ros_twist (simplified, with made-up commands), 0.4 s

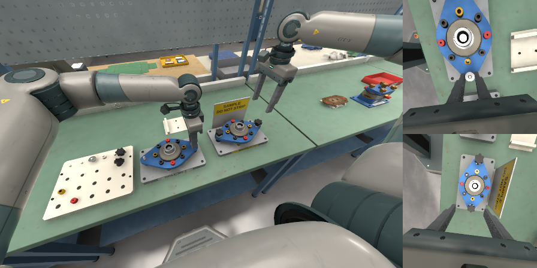R 500 -430 193, 0 0 -100, 100 0 0, 84. L 493 -115 62, 0 -1 -100, 100 -1 0, 28. Base. Camera 130 -29 530, 63 -22 -74, -33 -95 0

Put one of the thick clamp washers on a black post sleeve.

right_twist: {linear: {x: 0.000, y: 0.000, z: 0.000}, angular: {x: 0.00, y: 0.00, z: 0.00}}
right_gripper: {position: 0.084}
left_twist: {linear: {x: 0.000, y: 0.000, z: -0.011}, angular: {x: 0.00, y: 0.00, z: 0.00}}
left_gripper: {position: 0.000}
cmd_vel: {linear: {x: 0.000, y: 0.000}, angular: {z: 0.000}}
